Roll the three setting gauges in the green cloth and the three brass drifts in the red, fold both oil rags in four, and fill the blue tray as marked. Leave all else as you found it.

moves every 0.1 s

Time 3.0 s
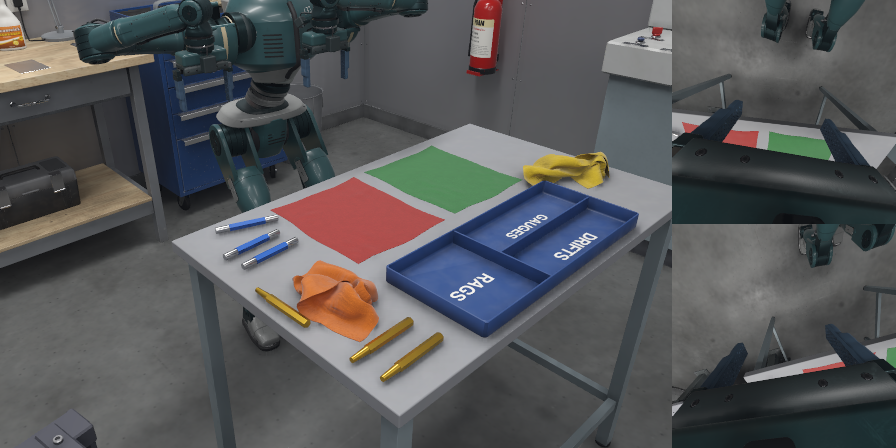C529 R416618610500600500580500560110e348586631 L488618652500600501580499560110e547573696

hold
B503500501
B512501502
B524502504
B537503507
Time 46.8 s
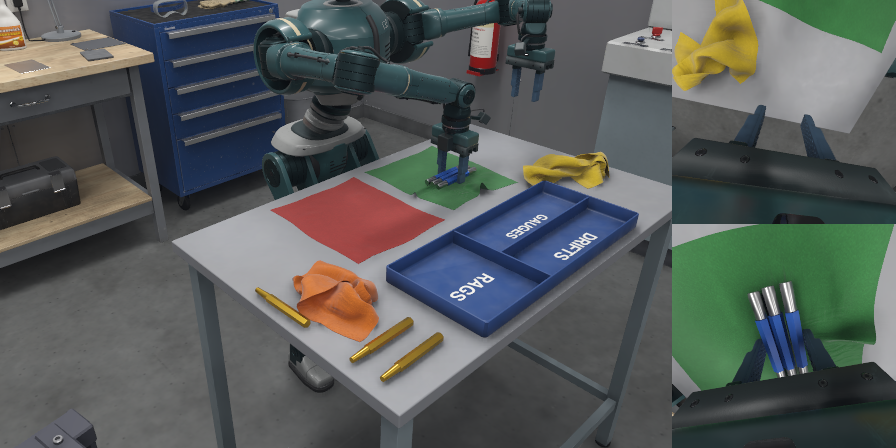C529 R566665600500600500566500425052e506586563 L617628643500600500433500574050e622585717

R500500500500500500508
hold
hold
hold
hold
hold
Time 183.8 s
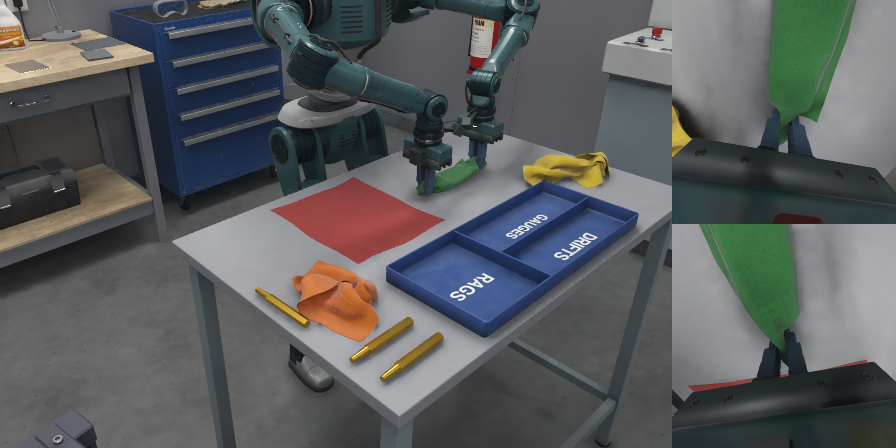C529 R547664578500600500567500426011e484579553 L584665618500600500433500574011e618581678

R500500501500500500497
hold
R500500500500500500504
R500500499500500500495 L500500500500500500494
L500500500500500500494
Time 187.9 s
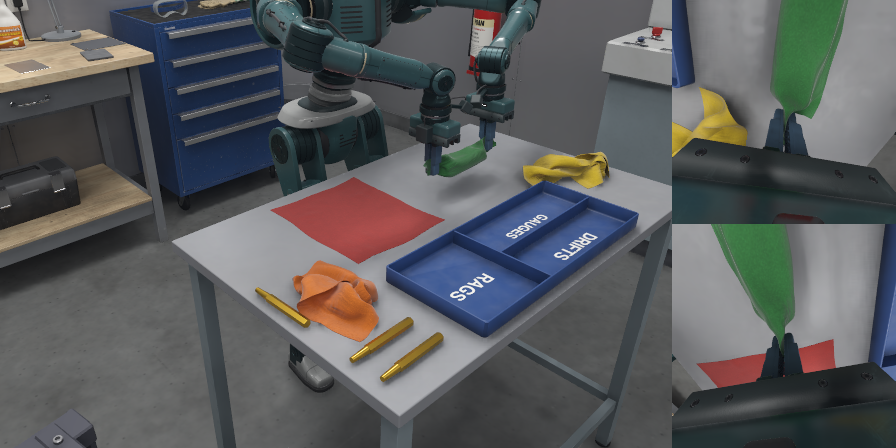C529 R550648572501600498567498426004e482570551 L588649610502600499433502574004e619573676

R508488483498500498500 L508487483
R509490481498500498500 L510489481498500499500e497491491
R511493478497500497500 L511492477497500497500e496493490
R512495474496500496500 L512495474496500496500e495497489
R514496470495500496500 L513496471495500496500e493498485
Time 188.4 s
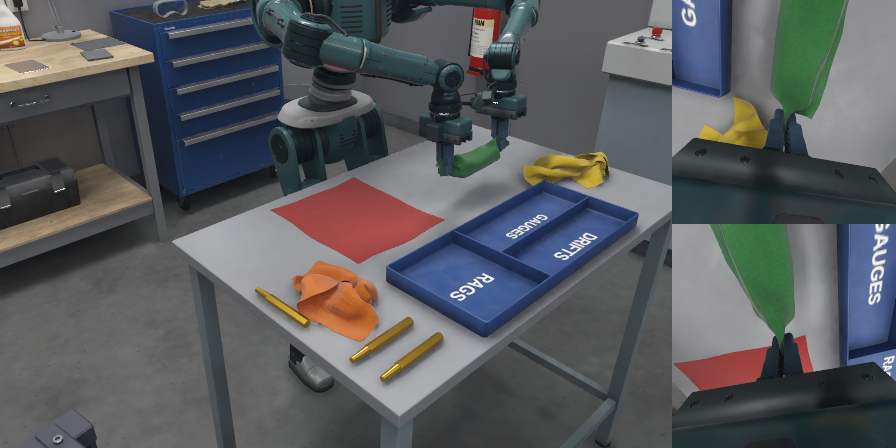C529 R555644561506600493567491426004e482568551 L593645599506600494433509574004e617571670

R515497468495500496500 L516496469495500496500e492501484
R516496466495500496500 L517495466495500496500e491502484
R517497466495500496500 L516496466495500496500e489501481
R517499468495500496500 L516498468495500495500
R517499469495500495500 L517498469495500495500
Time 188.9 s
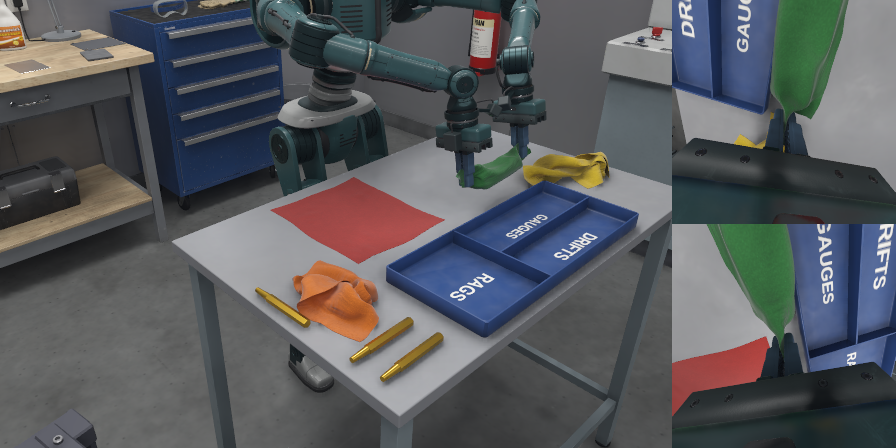C529 R564643544513598485566480427004e485568552 L602644582514598486434519573004e612571661

R518499469495500495500 L518499470495500496500
R518499469495500496500 L519500470495500496500
R519501470496500496500 L519501470495500496500
R519502472496500496500 L519502471495500496500
R517502474495500495500 L517502474495500496500
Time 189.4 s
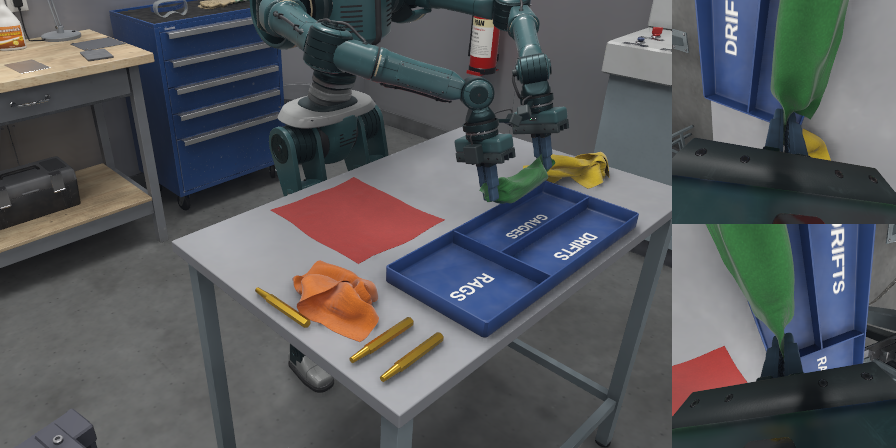C529 R574644529520596478564471429004e492572555 L612645567520596479436529571004e605574652

R514503478495500496500 L515503479495500496500
R510505485496500497500 L511504485496500496500
R508506490497500497500 L508505490497500497500
R505507493 L506507493498500498500
R503509495499500499500 L504509495498500499500
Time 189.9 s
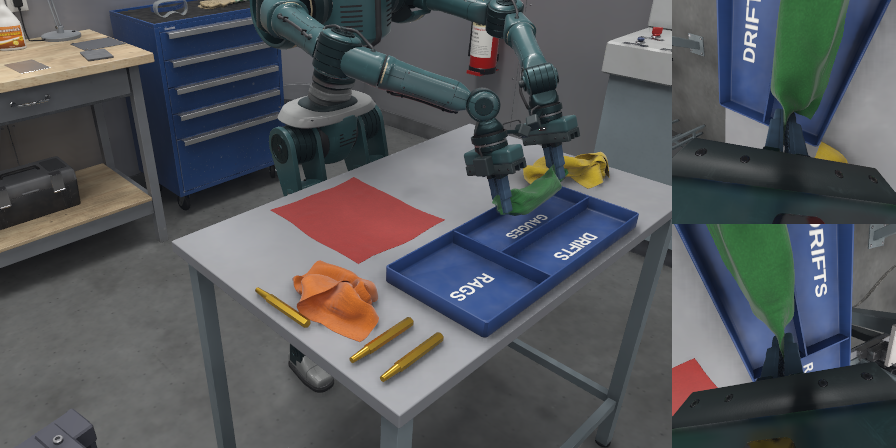C529 R578647522524593474563464431004e496575557 L617648560524593474437536569004e600577647

R502508498499500499500 L502509497
R501507499 L501507499499500499500
R500504499 L501504500
R500503499 L500502500
R500500500 L500500500
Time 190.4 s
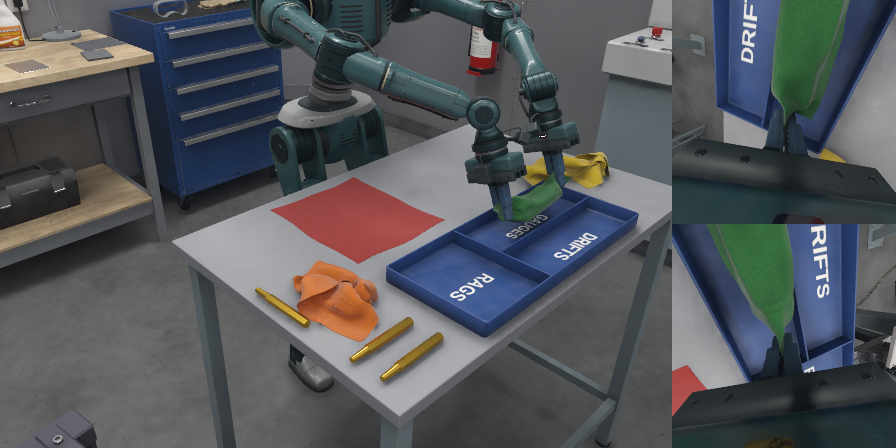C529 R579651521525593473563464431004e498578558 L617651559525593473437537569004e598579646

hold
hold
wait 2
R500500499 L501500500
R501501498 L502501499
R502504497 L502504497
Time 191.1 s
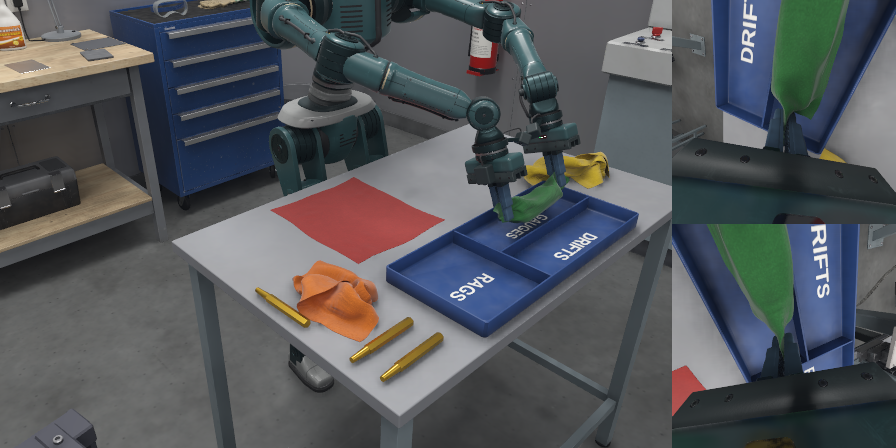C529 R579651521525593473563464431004e498578559 L617652559525593473437537569004e598580646

R503505496499500499500 L503506496
R503507496 L503507496
R501507496 L503507496499500499500
R500508498 L502508498
R500507500500500500500 L500508500500500500500
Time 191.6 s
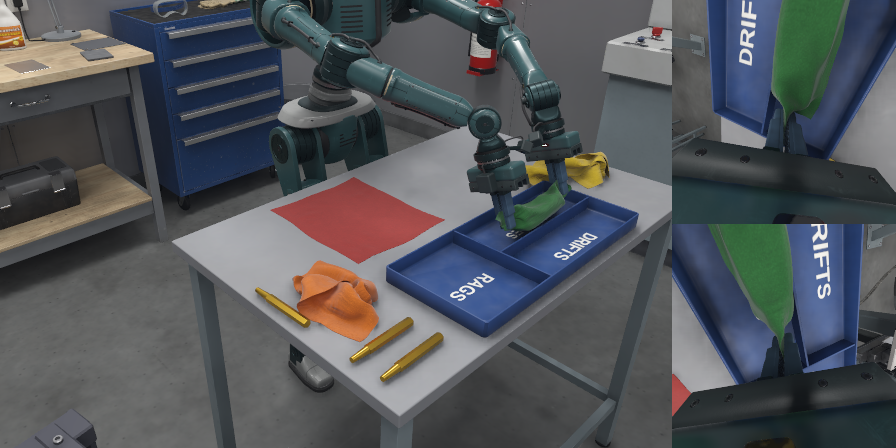C529 R580655519525593473563463432004e500581560 L619656557525593473438537569004e594583643

R500507501501500501500 L500507501
R499507501 L499507501501500501500
R498507501 L499506502
R498506502501500500500 L498506502501500501500
R497505503501500501500 L499505503
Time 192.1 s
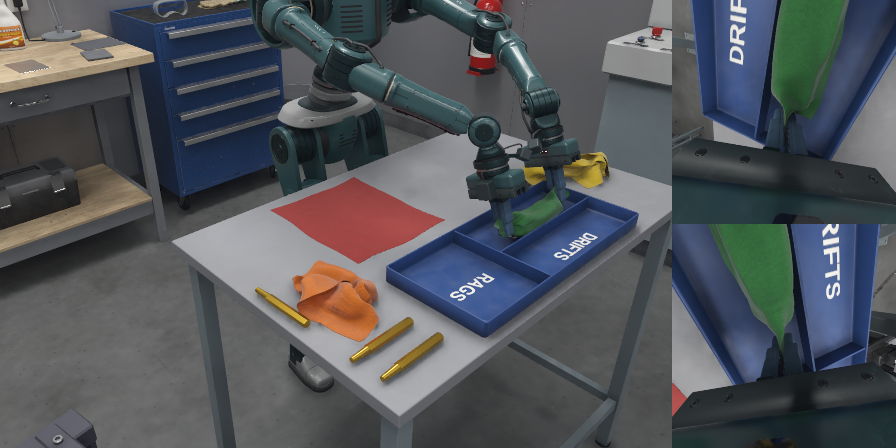C529 R580659520524593474563464431004e501583562 L618660558524594474437535569004e592585642

R497505503501500501500 L498505503501500501500
R497505503501500501500 L497505503
R497505503 L497505503
R497504503501500501500 L497503503500500501500
R498503503 L498502503501500501500
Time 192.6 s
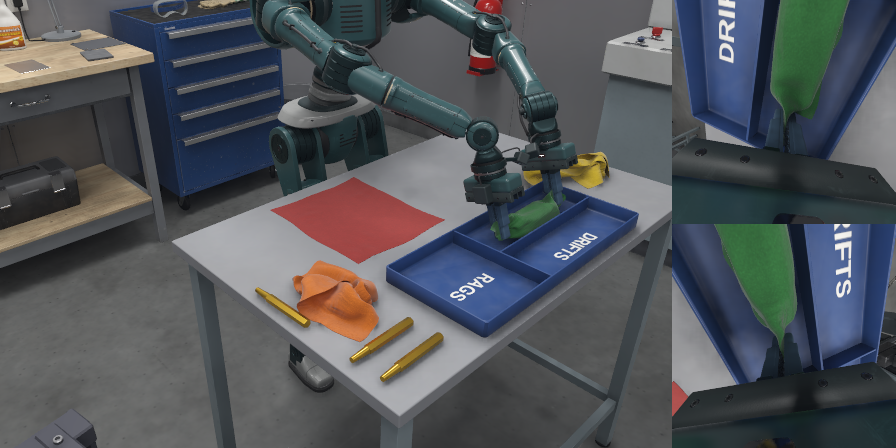C529 R578661521523594475563467430004e501584562 L617663559523594475437534569004e592586643

R499501503 L498502502
R499501502
L499500501
hold
hold
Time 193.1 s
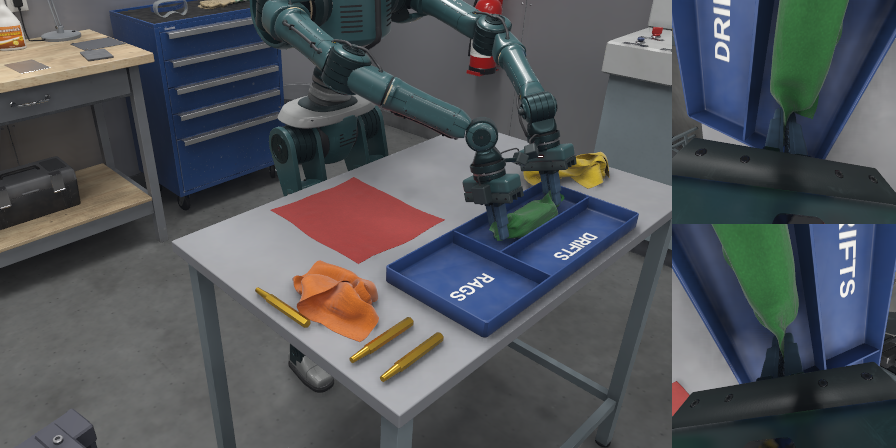C529 R578662522522594476564467430004e501585562 L616663560522594476436533570004e592586643

hold
hold
R499498501500500500510 L499498500500500500510
R499496501500500501520 L499497500500500501520
L499497500
hold
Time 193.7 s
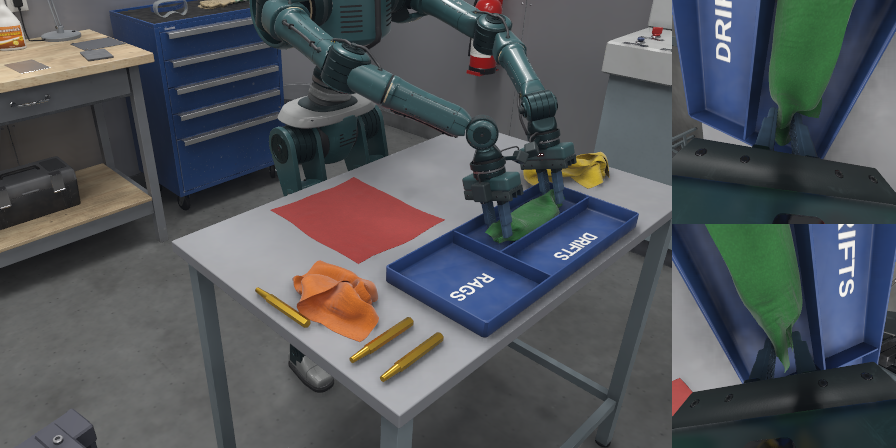C529 R578661522522595476564467430024e501584561 L616662560521595476436532570023e593586643

hold
hold
hold
R500500500500500500510 L500500500500500500510
hold
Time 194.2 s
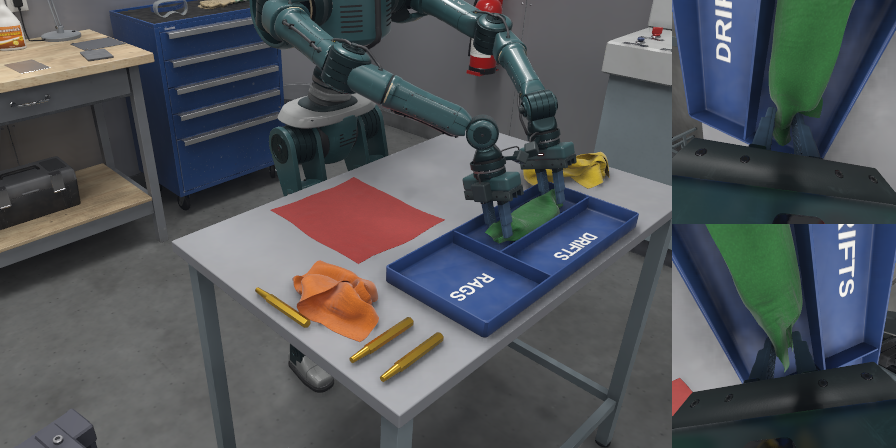C529 R578661522521595476564468430026e501584561 L616662560521595476436532570025e593586643

hold
hold
hold
hold
hold
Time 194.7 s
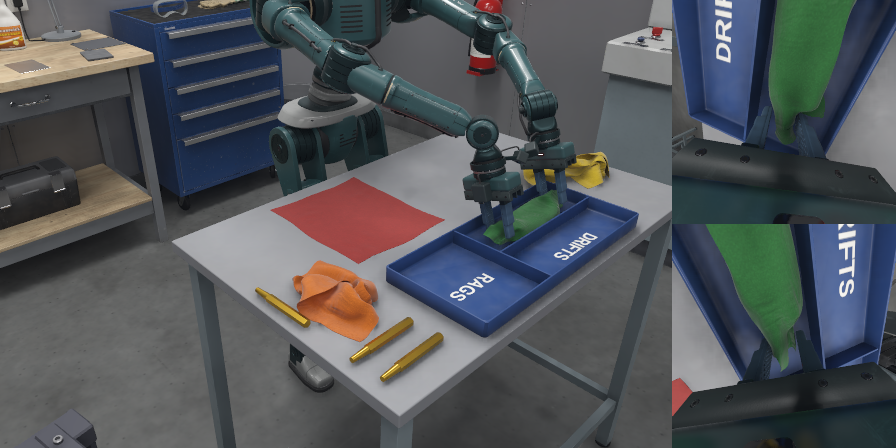C529 R578661522521595476564468430034e501584561 L616662560521595476436532570034e593586643

hold
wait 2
R500498500 L500498500
R500495501 L500495500
R499490501501500500500 L499490501501500500500
R498486502 L499486502
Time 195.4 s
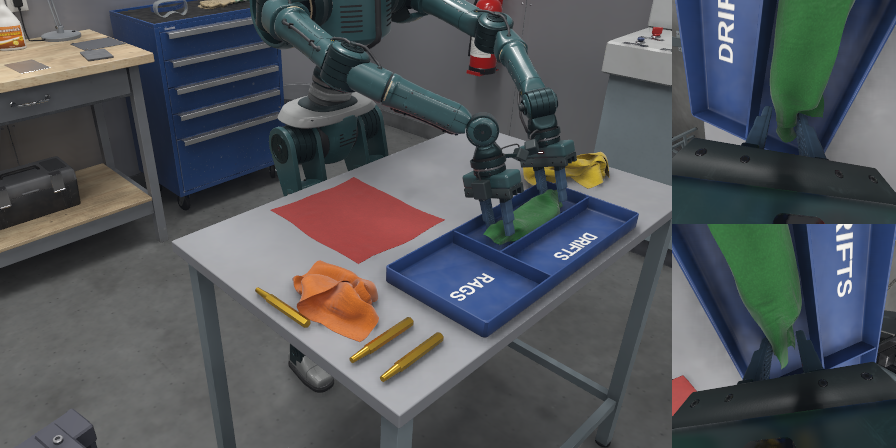C529 R578659522521595476564468430034e500583561 L616660560521595476436532570034e594585644

R497482503501500500500 L497482503501500500500
R496480505501500501500 L496480505
R495478505501500501500 L494478506501501501500
R494478507502500501500 L494477508502500501500
R492477508503500502500 L494476511503500502500
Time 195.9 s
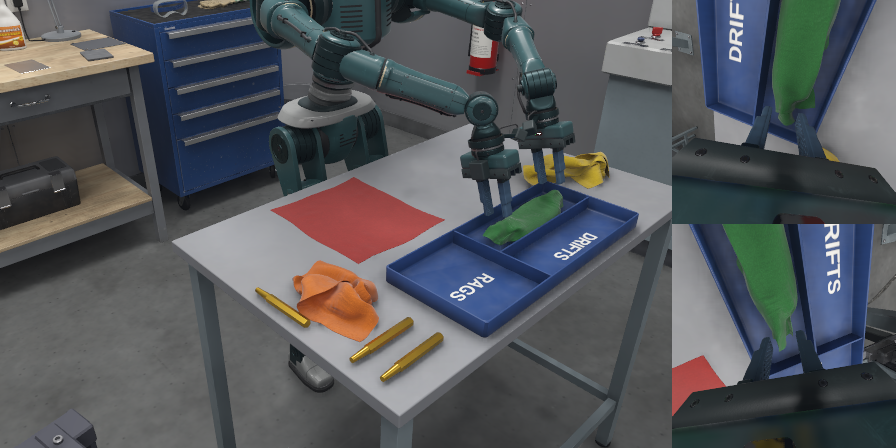C529 R576648525521595478564470429034e495576557 L614650562521595478436530571034e600578647

R489476509503500503500 L493476514504500503500
R484474509504500504500 L495475521504500504500
R480474510504500504500 L494473528504500504500
R476473512505500504500 L496473536505500504500
R474472513505500505500 L496473540505500504500
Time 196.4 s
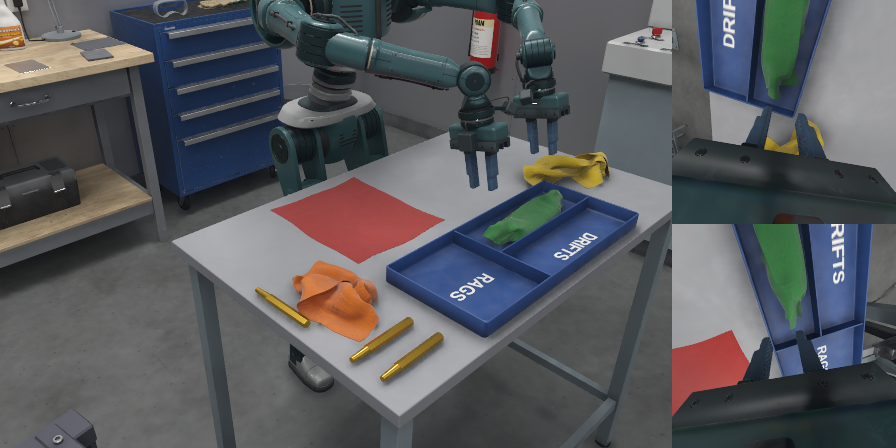C529 R567635530515598484566478428034e487568553 L610636575515598484435522572034e609569657

R472473513505500505500e479481494 L496474543505500504500
R472476513505500504500e477481495 L496476544505500505500
R472479513504500504500e477485496 L497479543505500505500
R474481512504500504500 L497481542504499504500e514486532
R476483513504500503500 L496484541503496503500
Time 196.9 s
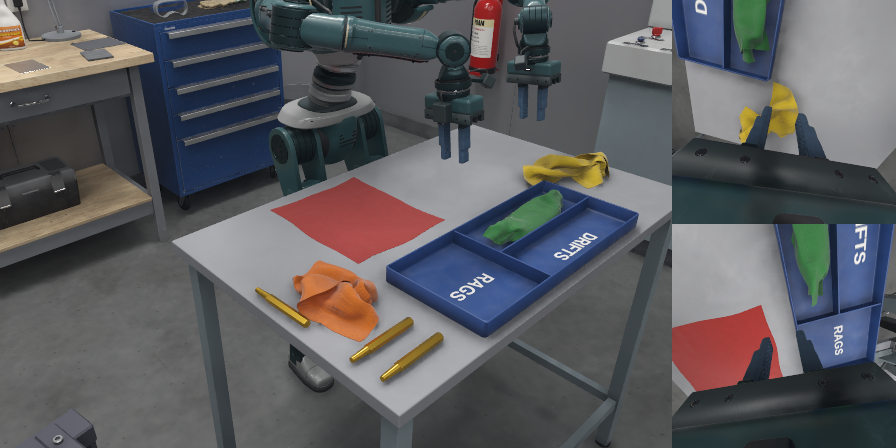C529 R553623536508599492567489426034e475560550 L608624597508599492433512573034e618562674

R476485513503500503503 L496486540503494503500
R476486513502500502500 L497487540503493503500
R477487512502500502500 L497486540502492502500
R477487512502500502500 L497488541502492502500
R478488513502500502500 L497489542502493502500
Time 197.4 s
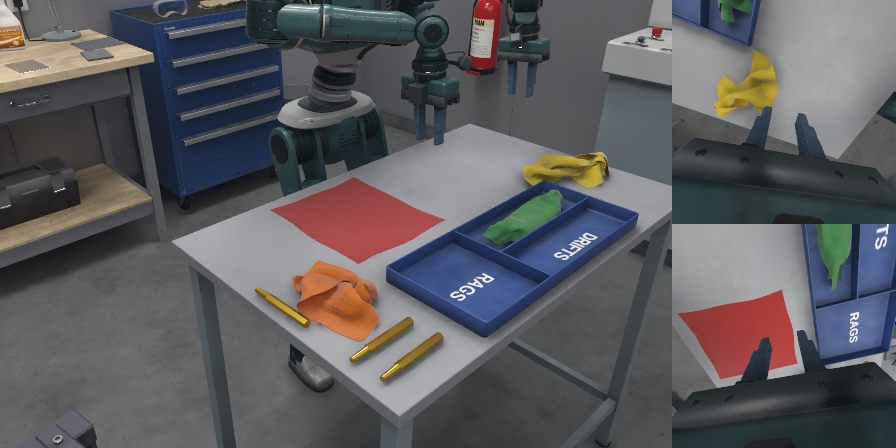C529 R540616543504600496567494426037e464556549 L606617618505600496424506565034e622558692

R477489513502500502500 L497490542502493502500
R477490513502500502503 L497491542502493502500
R478493513502500502500 L497492540502493502500
R481494512502500502500 L498494538502494502500
R484496510 L499497532502495502500
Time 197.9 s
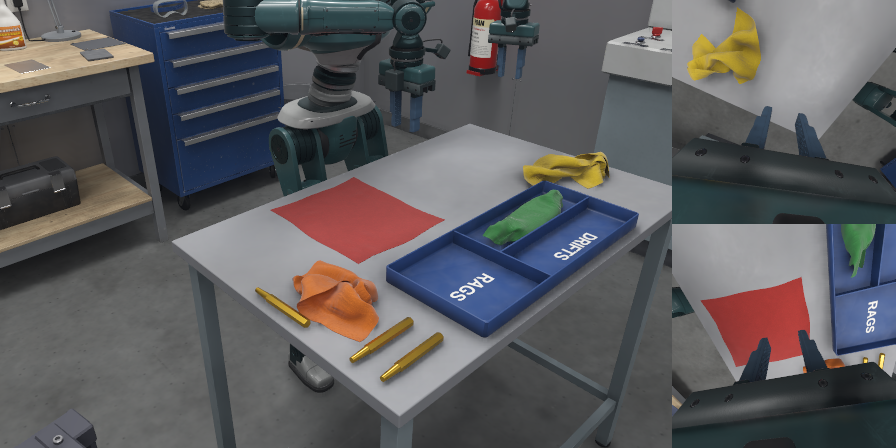C529 R529611550501600499567498426040e454555549 L604612639502600499417502555034e623558712

R487497508501500501500 L499498525502496501500
R491499505 L499499516501497501500
R495500503 L499499510
R498500501
hold
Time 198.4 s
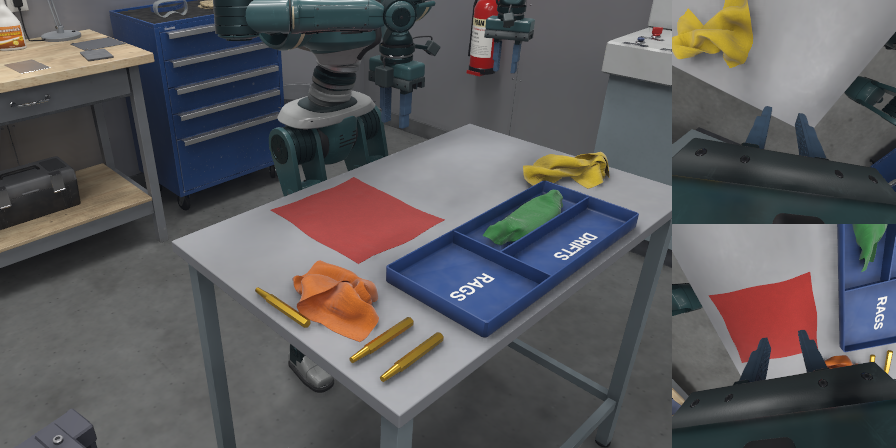C529 R525610552500600500567499426040e450555550 L603611647500600500414500551034e621559720

hold
hold
B500499501
B499497503
B499493506
L500500500 B498488509
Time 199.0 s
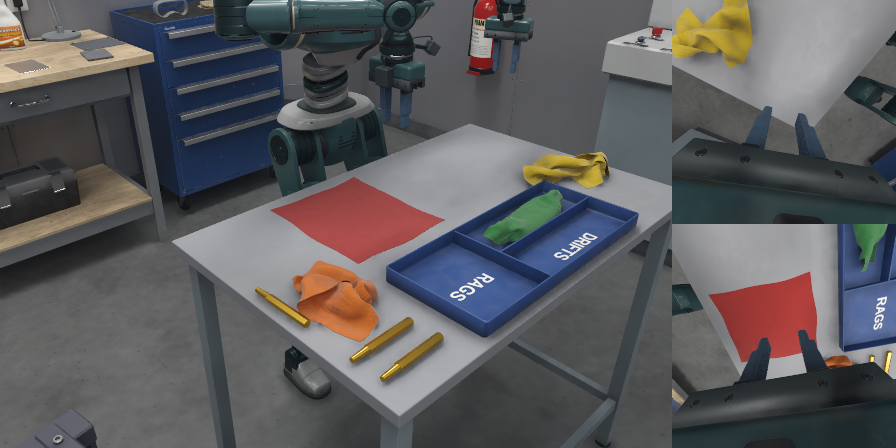C529 R525610552500600500568500426040e450555549 L603611647500600500414500551034e620559720

B498484512
B497480515
B497477518
B496473521
B496471524
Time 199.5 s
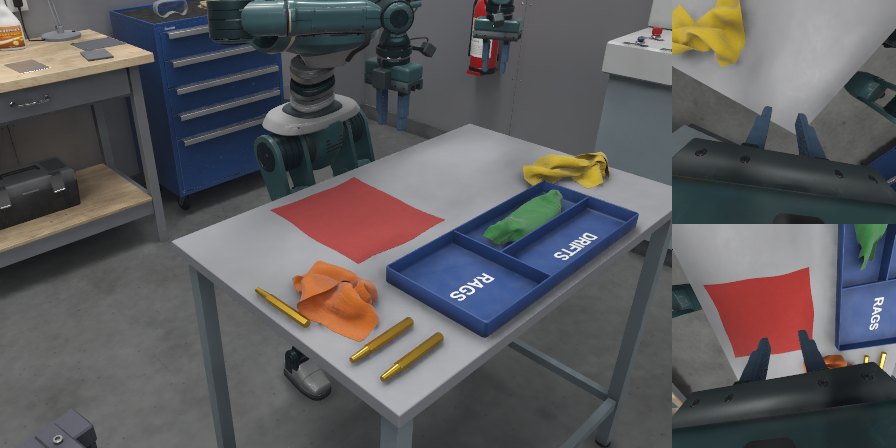C529 R523610547500600500572500430040e449555540 L595612647500600500411500546034e608559721

B495468526
B495466527
B495463529
B495462530
B494460531
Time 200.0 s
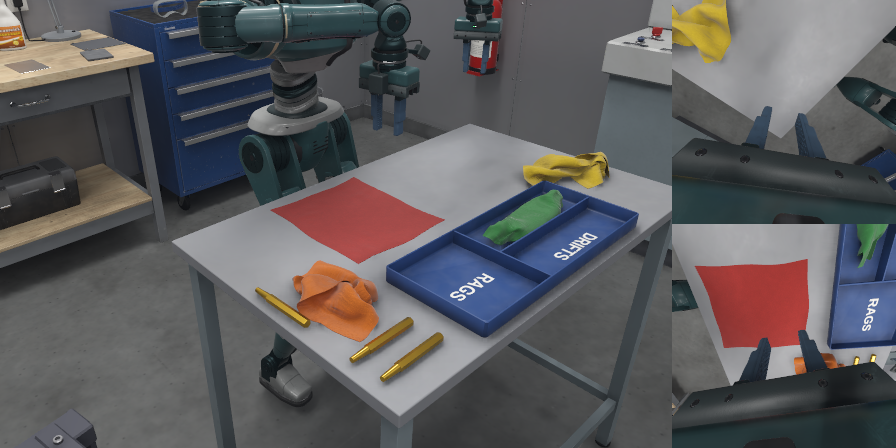C529 R520610540500600500579500438040e447555526 L582611647500600500407500536034e588559721

B494460532
B495460532
B495460532
B495460532
B494461531
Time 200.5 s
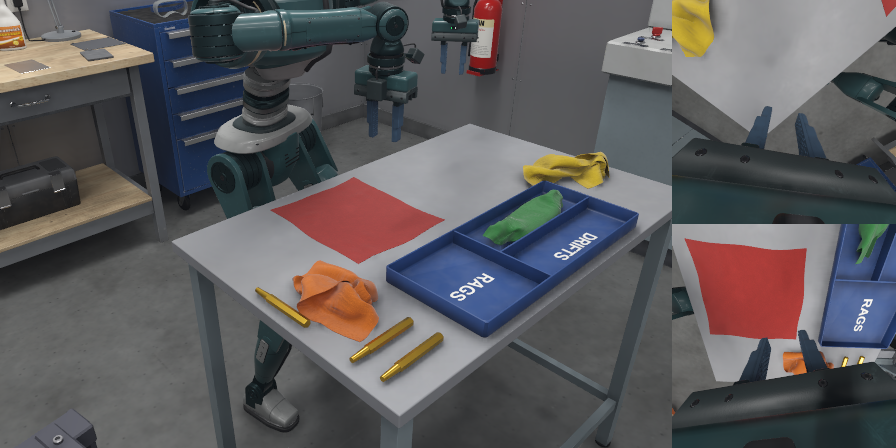C529 R518610532500600500585500448040e448555509 L568612645500600500403500525034e564559719

B495463530
B495464528
B495466527
B495469524
B496472522
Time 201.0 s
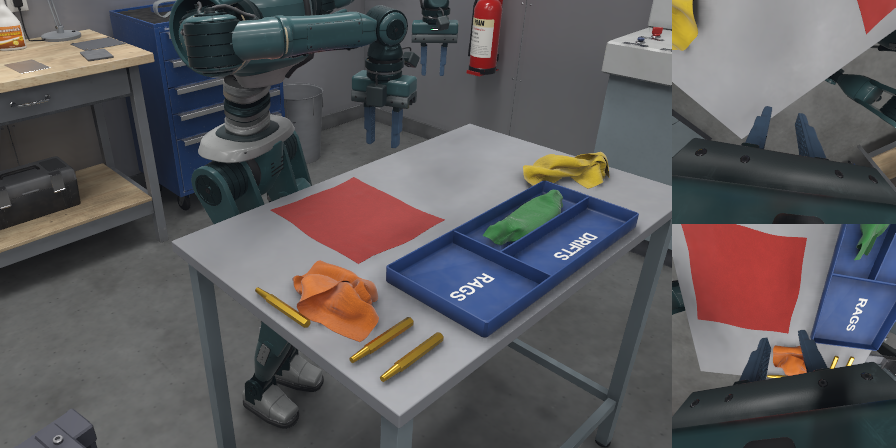C529 R517610524500600500590500456040e449555494 L555611641500600500401500515034e544559716

B497475520
B497479518
B497482514
B498486511
B498490508
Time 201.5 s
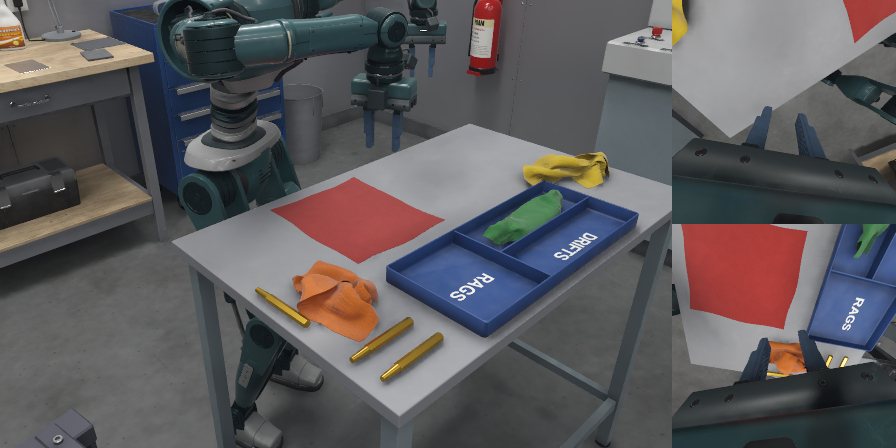C529 R517610520501600500592499462040e451555486 L548611639500600500400500510034e533559712

B499494505
hold
hold
hold
R500501495500501500500
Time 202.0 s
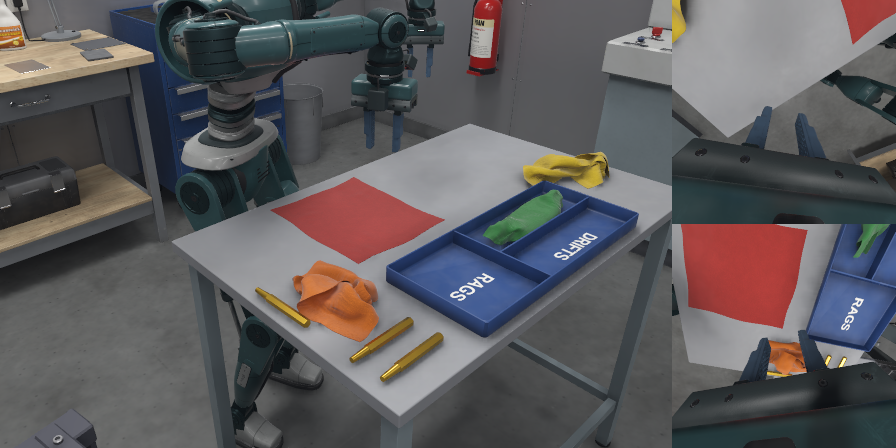C529 R517610519500600500593500463040e451555484 L547612639500600500400500509034e531559712

R499503488500502500500
R498507476500504500500
R497510467500505499497
R497513459499506499500
R497515454499507499500
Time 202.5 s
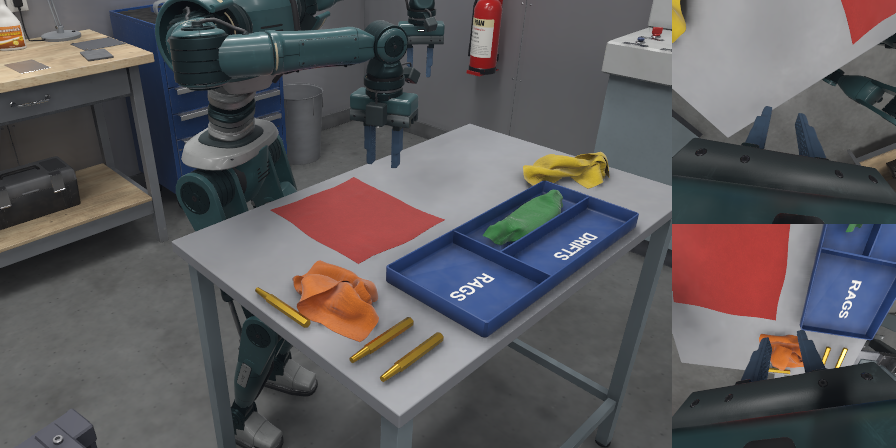C529 R516614506501600500590499456037e445558482 L547611639500600500400500509034e531559712

R497517453499508500500
R497518454499508499500
R498519457499508499500
R498520458499508499497e495504499
R499521459499508499497
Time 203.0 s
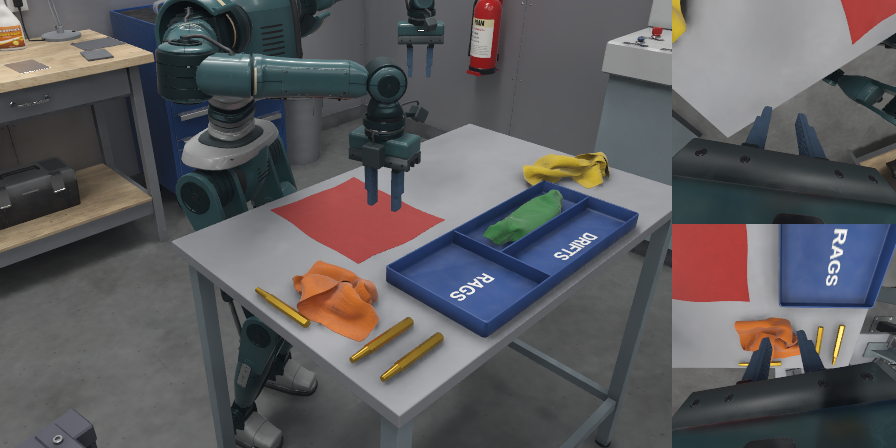C529 R515624482502600499583498444034e440562481 L547611639500600500400500509034e531559712

R500521460499508499500
R499522462499508500500
R500523463499507499500
R501525462499506499500
R501527461499506499500
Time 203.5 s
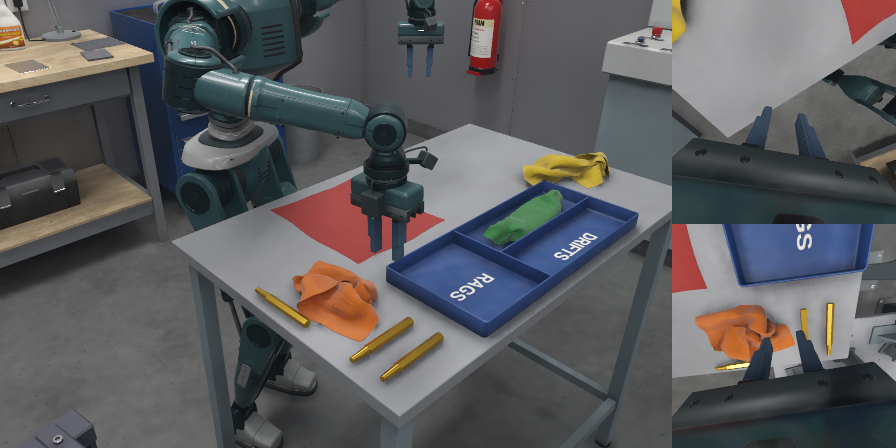C529 R515636462503600497575496434034e443566481 L547611639500600500400500509034e531559712

R501528463499505499500
R501529467499505499500
R502528475500505500500
R502526483500504500500
R502523491
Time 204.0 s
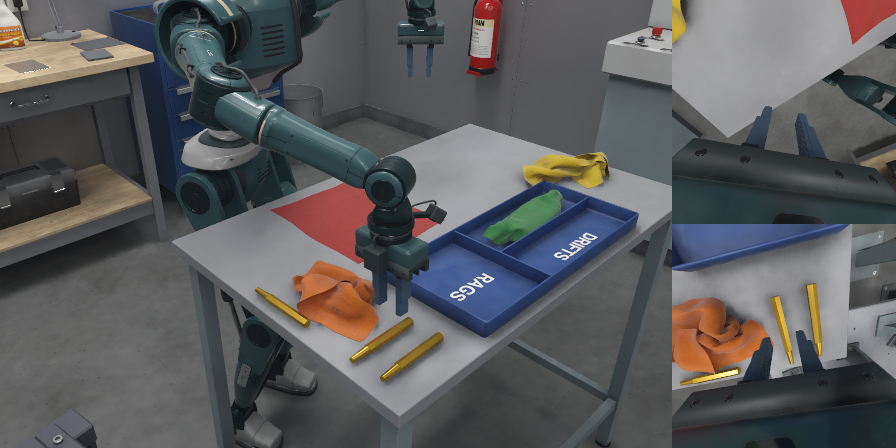C529 R516650447503600497568496427034e452574484 L547611639500600500400500509034e531559712

R500519496499501499500
R500515499
R500511500
R501507500
R501505500
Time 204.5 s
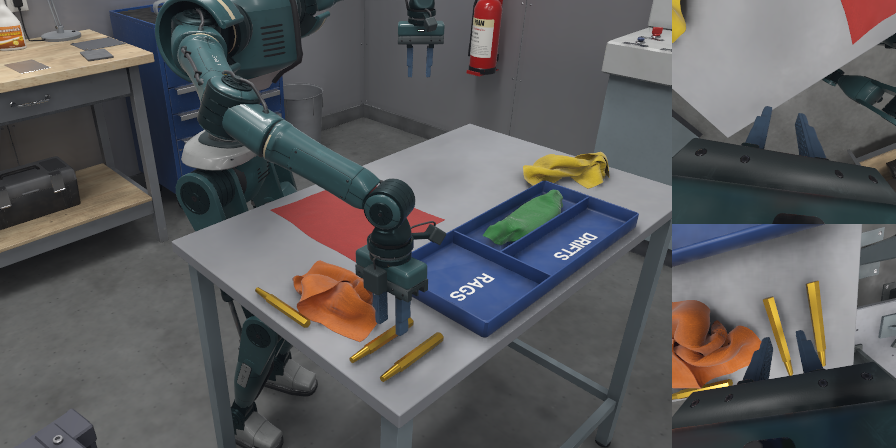C529 R516657446503600496568495427034e454578485 L547611639500600500400500509034e531559712

hold
hold
hold
R499500500
R498500500
R497501500500500501497
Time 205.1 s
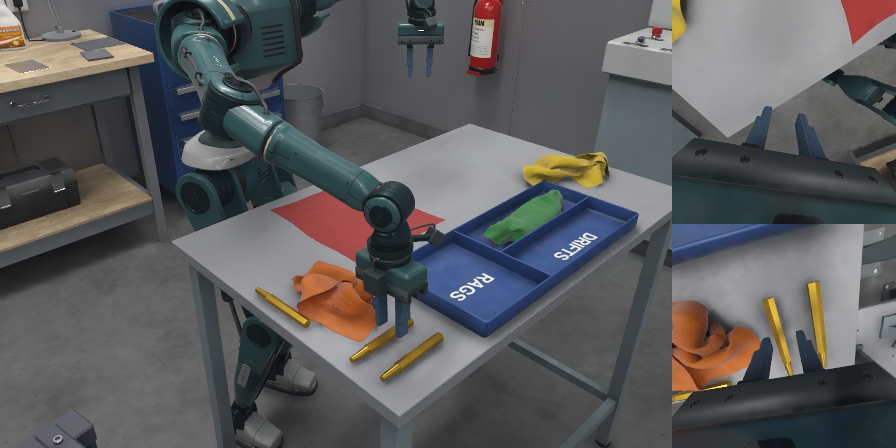C529 R516658446503600496568495427034e454578485 L547611639500600500400500509034e531559712

R496503501501499501500
R496504501501499501497
R496505500
R497505500
R498506500501500500500
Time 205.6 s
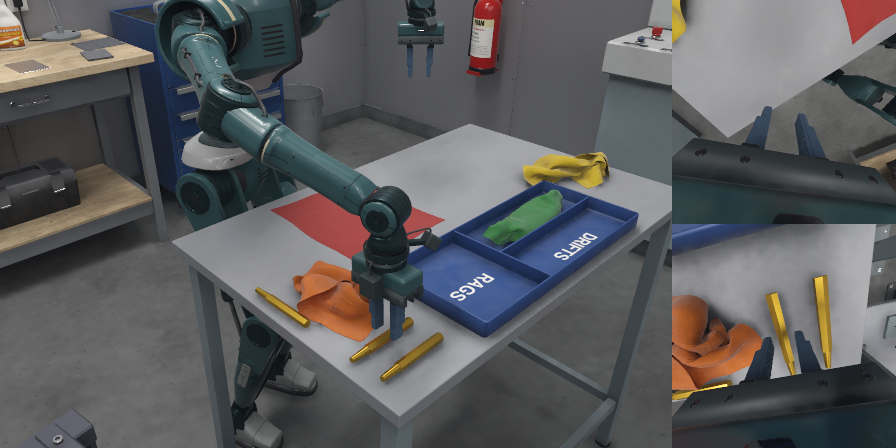C529 R514660446502600497568496427030e454579485 L547611639500600500400500509034e531559712

R499506501
R500506500
R500506500
R500506500
R500505500
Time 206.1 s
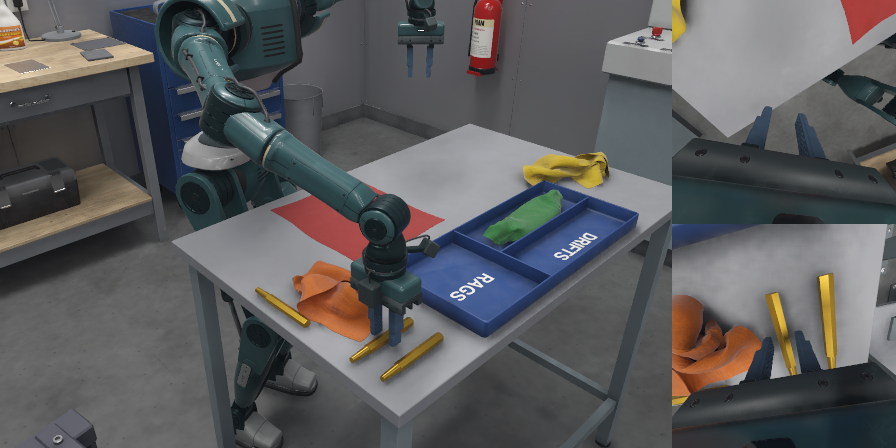C529 R514663446502600498568497427030e455581486 L547611639500600500400500509034e531559712

R500504500
R500503500
R500503500
hold
hold
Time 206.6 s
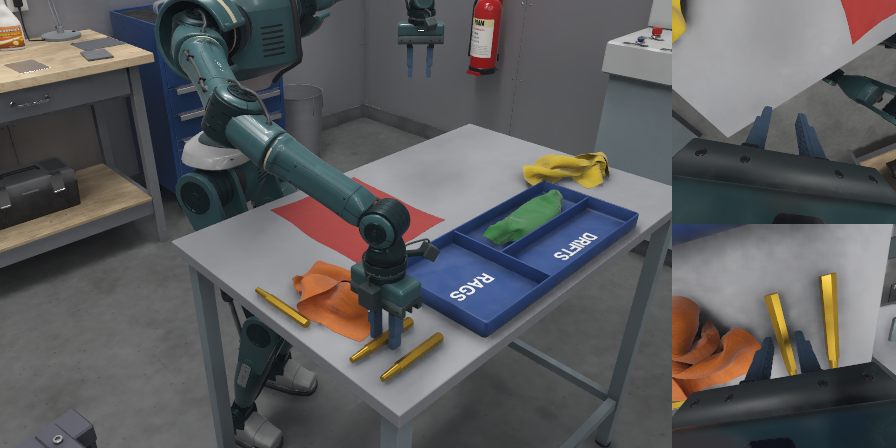C529 R514665446502600498568497427030e455582486 L547611639500600500400500509034e531559712

R500500500500500500470
hold
hold
hold
R500500500
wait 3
R500497500
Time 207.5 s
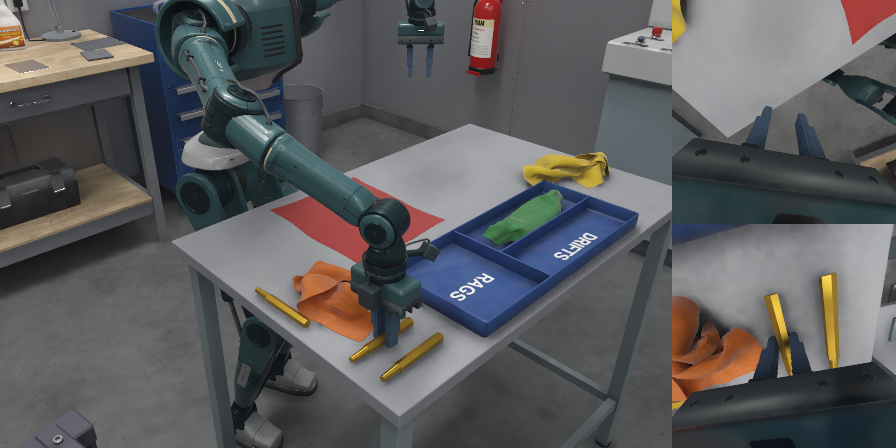C529 R514665446502600498568497427016e455582486 L547611639500600500400500509034e531559712

R500494500
R500487500
R500480500
R500473500
R500470502
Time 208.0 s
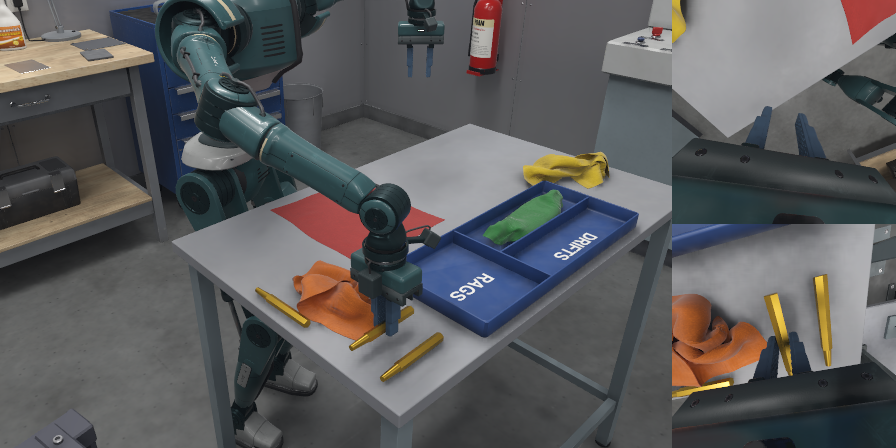C529 R514657446502600498568497427016e452578484 L547611639500600500400500509034e531559712

R499467511e487479493
R499465520
R497469528500499501500
R497476533
R497487536
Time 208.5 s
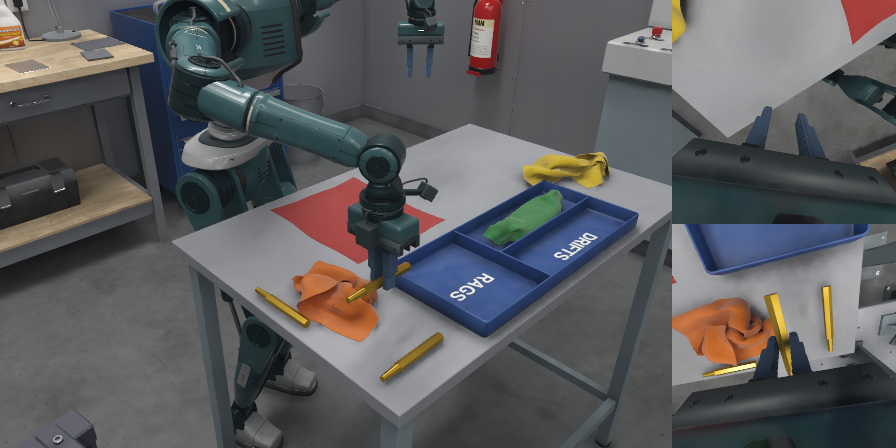C529 R513642457502600497569497428016e443569481 L547611639500600500400500509034e531559712

R498495538501501500500
R498500541
R499500544501501501500
R498501548
R498501550
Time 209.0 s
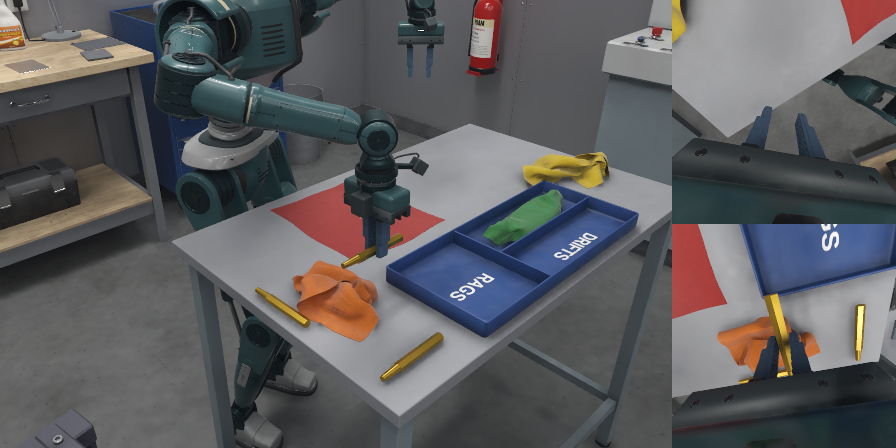C529 R511641479501600498568498427016e439568481 L547611639500600500400500509034e531559712

R498501553501501500500
R499501554e508497501 Le500501500
R498502555501501501500e513497502
R498502554e516499503
R497502553501500501500e518501504
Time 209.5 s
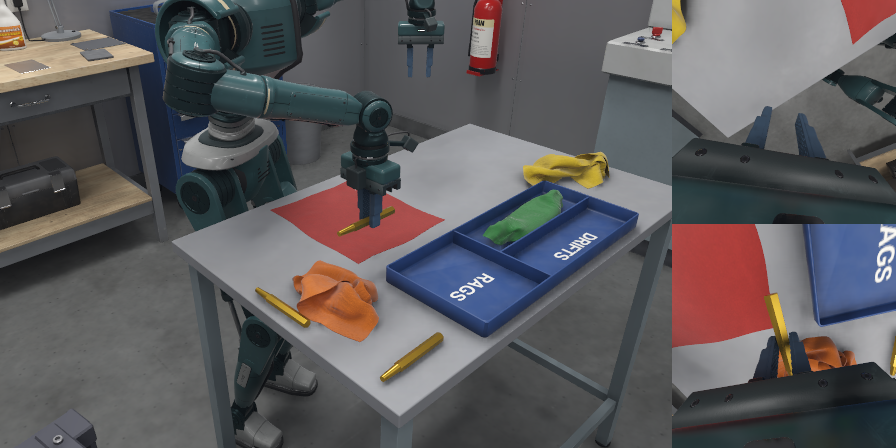C529 R510642507501600498567498426016e444567481 L547611639500600500400500509034e531560712

R497502552501500501500e521501505
R496503550501501501500e523502506
R496503548e524503507
R496504545e524505508
R495505544501500500500e526504510
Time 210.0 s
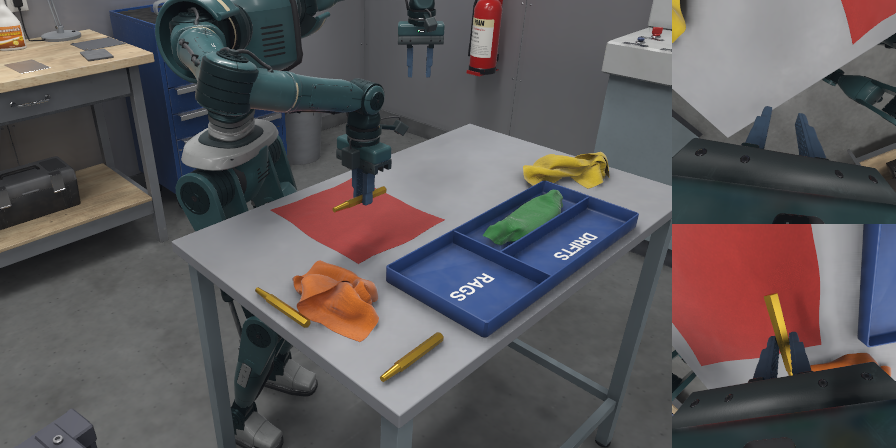C529 R509644532500600499566499425016e456568485 L547612639500600500400500509034e531560712

R494508544
R494511544
R494515542
R494517538
R495518529
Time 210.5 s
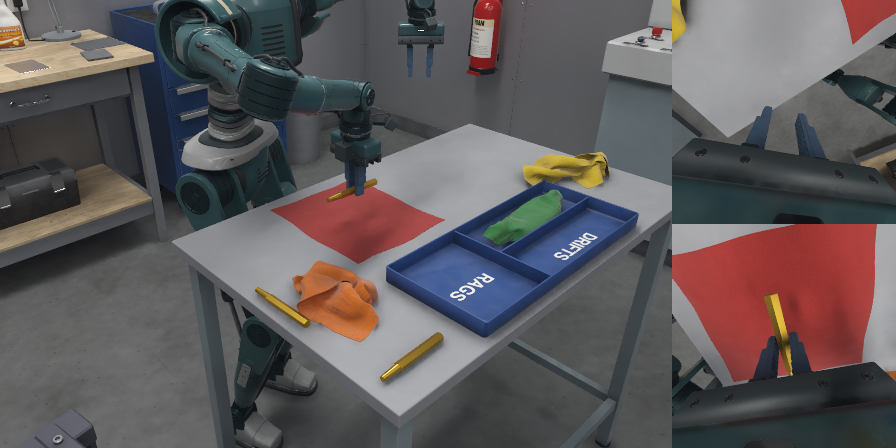C529 R505651554500600500566500425016e470574493 L547611639500600500400500509034e531560712

R496517520
R498516512
R500515507
R500513503
R500511501
